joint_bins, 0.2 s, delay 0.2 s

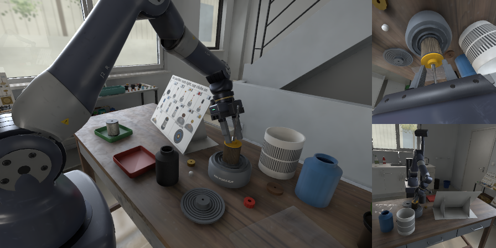R joints -5 48 69 -29 71 -67, 584 -54 151, -5 -47 -88, 100 -10 0, 43. Torso joints 570. Base. Camera 104 -372 438, 59 70 -40, 77 -64 3

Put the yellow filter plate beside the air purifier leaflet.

128 129 127 128 129 128 6 128 128 128 128
